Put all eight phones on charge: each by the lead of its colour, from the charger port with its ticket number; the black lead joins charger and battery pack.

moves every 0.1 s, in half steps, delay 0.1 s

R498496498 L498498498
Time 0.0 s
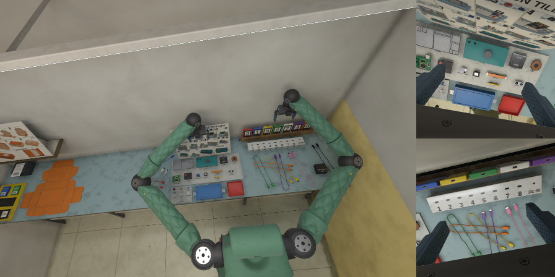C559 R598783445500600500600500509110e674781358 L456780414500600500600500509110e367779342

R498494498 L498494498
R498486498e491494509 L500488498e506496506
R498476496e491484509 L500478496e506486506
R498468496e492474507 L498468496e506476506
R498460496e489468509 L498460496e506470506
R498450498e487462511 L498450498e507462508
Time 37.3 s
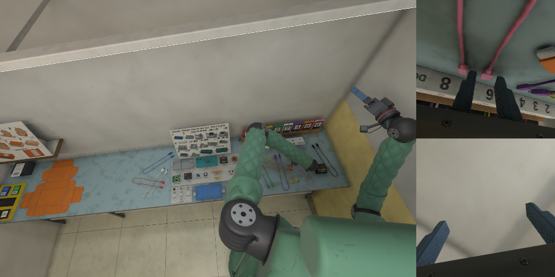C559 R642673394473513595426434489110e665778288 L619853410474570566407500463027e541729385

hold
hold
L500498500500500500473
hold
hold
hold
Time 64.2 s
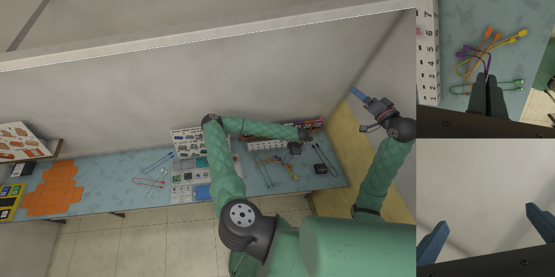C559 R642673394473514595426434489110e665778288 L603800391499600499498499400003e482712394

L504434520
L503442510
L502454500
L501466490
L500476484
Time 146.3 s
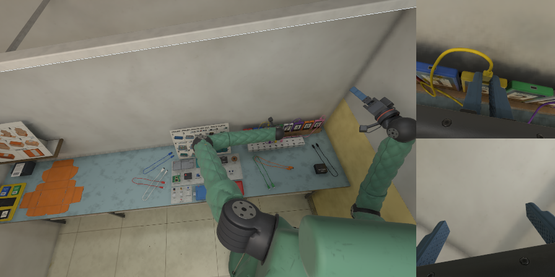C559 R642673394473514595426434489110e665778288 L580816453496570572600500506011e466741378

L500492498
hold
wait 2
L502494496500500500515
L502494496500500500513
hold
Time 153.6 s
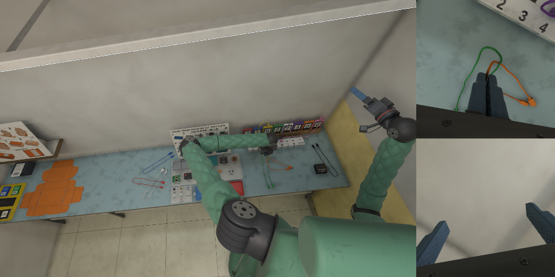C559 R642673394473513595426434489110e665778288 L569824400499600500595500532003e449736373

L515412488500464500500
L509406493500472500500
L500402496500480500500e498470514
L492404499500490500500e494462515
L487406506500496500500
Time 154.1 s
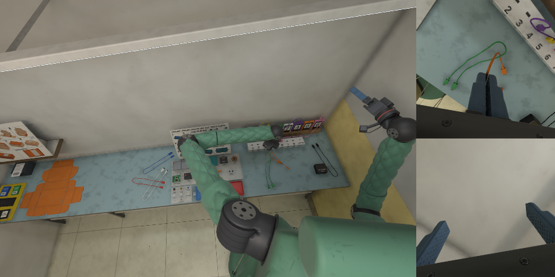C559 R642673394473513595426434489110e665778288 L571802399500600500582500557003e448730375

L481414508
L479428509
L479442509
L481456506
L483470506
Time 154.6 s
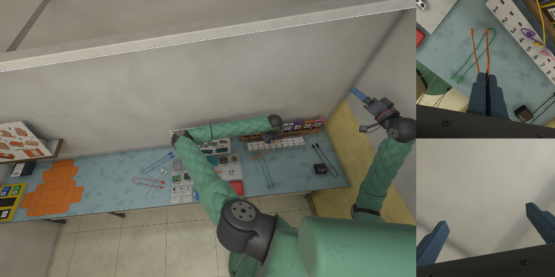C559 R642673394473513595426434489110e665778288 L565780401500600501581500558003e442721376

L488482503
L494490501
L498494498
hold
hold
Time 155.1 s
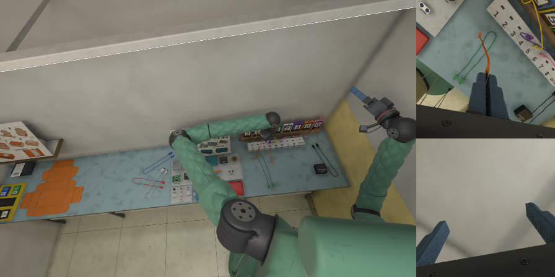C559 R642673394473514595426434489110e665778288 L563777403500600500581500558003e439719376

hold
hold
hold
hold
hold
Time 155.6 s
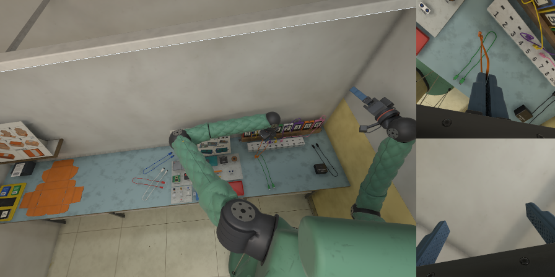C559 R642673394473514595426434489110e665778288 L563777403500600500581500558003e439719376

hold
hold
hold
hold
L502496498500500500497
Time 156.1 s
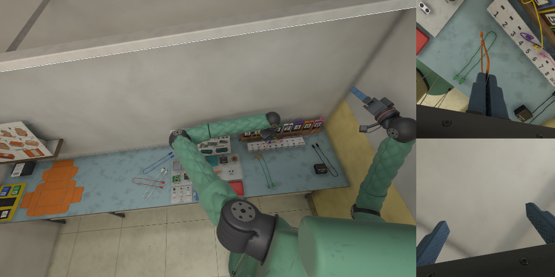C559 R642673394473514595426434489110e665778288 L563777403500600500581500558003e439719376

hold
hold
L500496496500500500505
hold
hold
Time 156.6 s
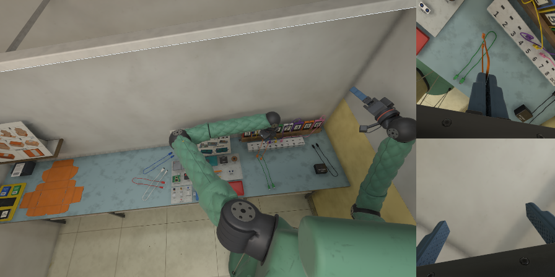C559 R642673394473514595426434489110e665778288 L563777403500600500581500558003e439719376

hold
hold
L502498498
hold
hold
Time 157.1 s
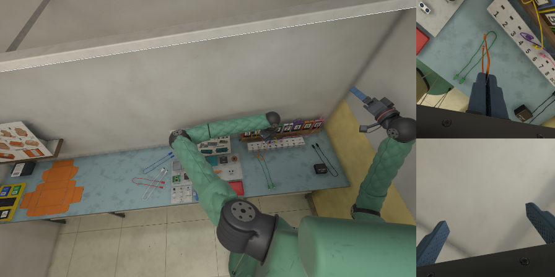C559 R642673394473514595426434489110e665778288 L563777403500600500581500558003e439719376

hold
hold
hold
hold
hold
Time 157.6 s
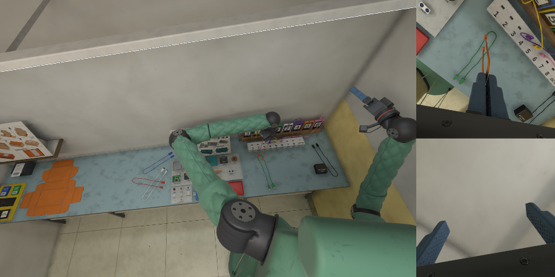C559 R642673394473514595426434489110e665778288 L563777403500600500581500558003e439719376

hold
hold
hold
hold
hold
L502494496
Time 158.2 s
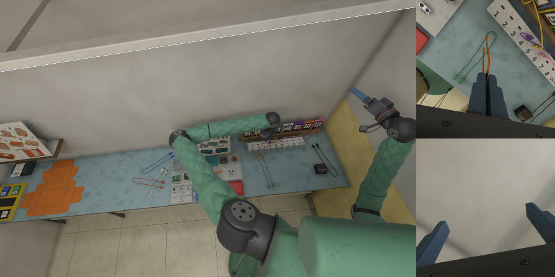C559 R642673394473514595426434489110e665778288 L563777403500600500581500558003e439719376

L504490498
L510488499
L518484500
L529482503e535500520
L539480505
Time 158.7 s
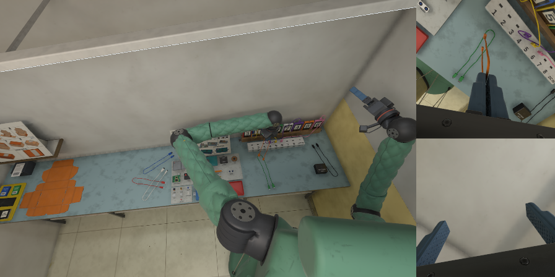C559 R642673394473514595426434489110e665778288 L565775403500600500581500558003e441719377

L553480508
L566478510
L578478513
L588480514502502500500
L601482518
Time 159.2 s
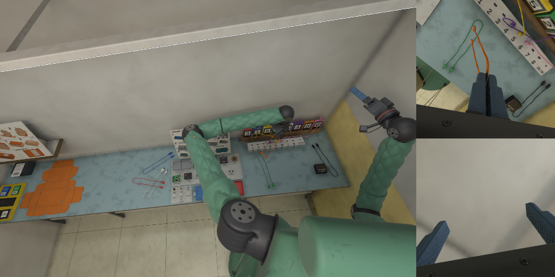C559 R642673394473514595426434489110e665778288 L582771407500600500581500558003e456720384

L609486521500502500500e617508532
L615490520500502500500e622504530
L621492520502502500500e628502525
L619498520502502500500
L619500520
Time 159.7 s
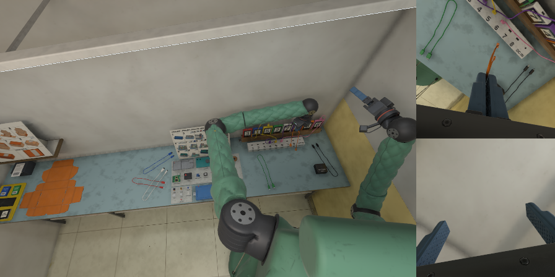C559 R642673394473514595426434489110e665778288 L613769414499600500583501556003e486722392

L617508518
L617514516
L602522510502502500500e614504492
L585530502e597504488
L560534495
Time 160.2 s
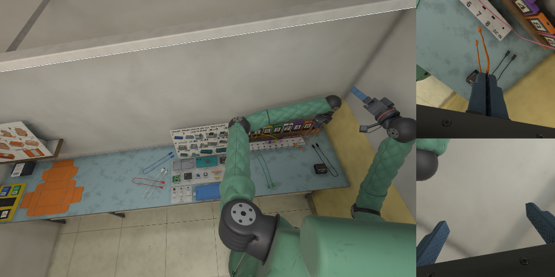C559 R642673394473513595426434489110e665778288 L643773418498600500583502555003e517723392

L543538485502500498500
L517544476
L498548470
L478552464
L459558459e471536489
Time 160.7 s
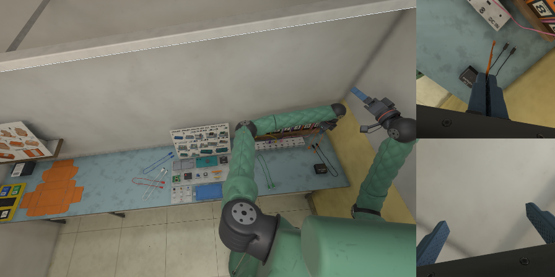C559 R642673394473513595426434489110e665778288 L650785413499600500583500555003e526728389

L440566451e450538490
L427568446e440540487
L421570447
L421570447
L425572449
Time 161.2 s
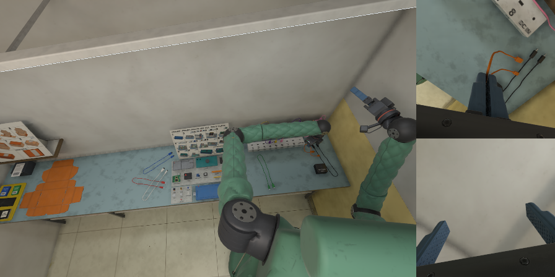C559 R642673394473513595426434489110e665778288 L633804400500600501583500555003e509738386

L428578450e443536477
L430582452e447534476
L430584452e449534474
L432584452e450534472
L438578457e456530473
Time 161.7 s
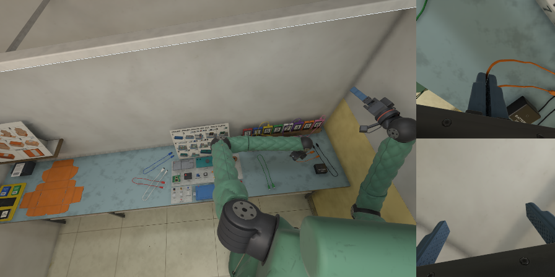C559 R642673394473513595426434489110e665778288 L613827387500600500583500555003e491748380

L441574459e463530474
L445568462e467526476
L452562466
L460550471
L467542474
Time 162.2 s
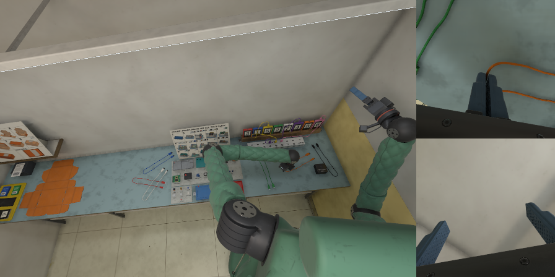C559 R642673394473514595426434489110e665778288 L598846377500600500583500555003e478755372

L473534479
L480526484
L486518488
L491510491
L495504495
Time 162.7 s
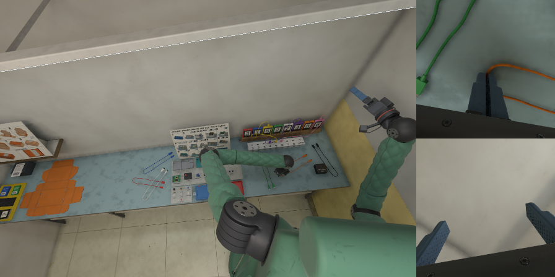C559 R642673394473514595426434489110e665778288 L592854373500600500583500555003e473758368

hold
hold
hold
L500498498500500500519
hold
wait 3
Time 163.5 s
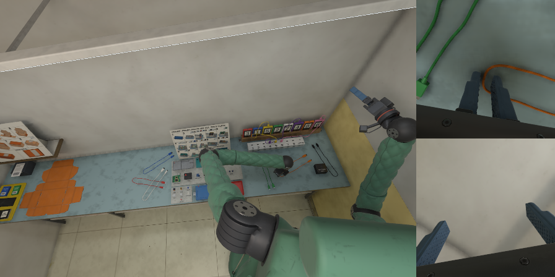C559 R642673394473514595426434489110e665778288 L592855373500600500583500555017e473758368

hold
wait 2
R500510498 L502484498
R500526500500500500492 L502466498e504486514
R498550500498502500500e484532466 L498442498e498476518
R494574503496504498492e474542453 L496418498e490468519
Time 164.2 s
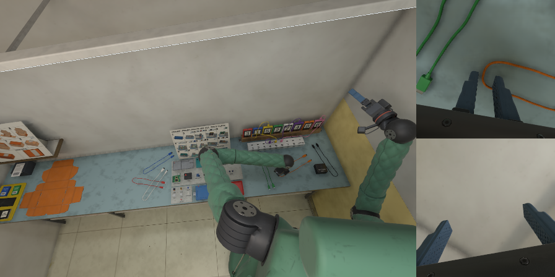C559 R642676395473514595426434489103e664780286 L592852373500600500583500555022e472757369

R493592505494508497500e469546445 L494392499e485462522
R493602505491512495493e469544443 L488376499500502500500e479454525
R493610507485516494500e466542448 L482368502500504496500e464448522
R493612507483520492492e463536456 L474368503497506490500e452442518
R493612507481522492500e459532463 L466372504496510482500e432440508
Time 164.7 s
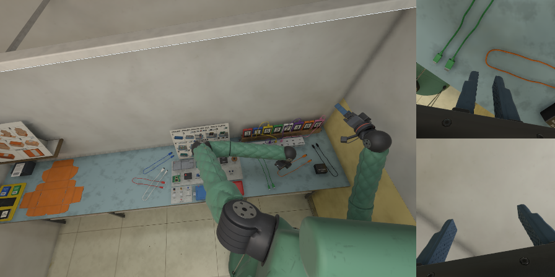C559 R640704397484524596423437503080e656792272 L588820374502600500584498554022e464745374

R493614507479522492493e458528467 L458374505495514476500e411436497
R493612505479522490500e456524471 L441384509494516470500e389428479
R496608502479524490492e457520475 L423402511492518469500e373424463
R496612502479524490500e457518477 L407412515492518467500e361416446
R496608502479524492493e457514481 L403422516494518466500
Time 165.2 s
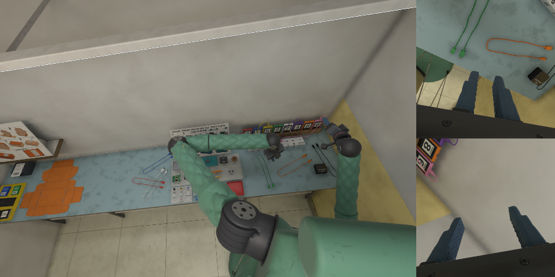C559 R638735400507542590421447531065e644800261 L572790377527596493588479542022e436726371

R498610504479524492500e458512487 L397428518494518466500
R498612504479524492492e456510489 L392430521494518466500
R498610502479522490500e457510493 L390436519492518467500
R496610502479522490493e457506497 L390438519492518465500
R498610502479524490500e460504503 L386440522494518464500
